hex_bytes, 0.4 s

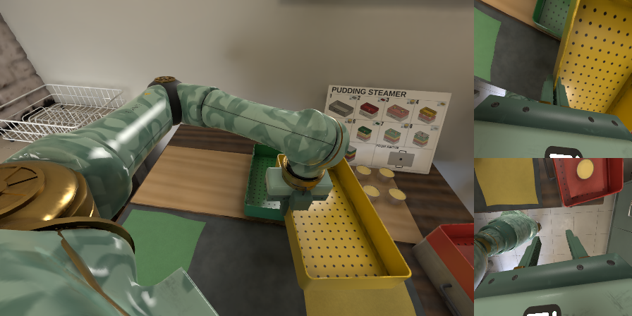R 460 330 -71, -1 99 17, 100 1 -1, 50. L 108 396 271, -2 99 11, 100 2 3, 3. Base. Head 45 42. Camera 1370, 0 67 74, 100 0 0

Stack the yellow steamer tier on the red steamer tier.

8008008008008008008C679189B7F58037F77E1FF5800800800800800
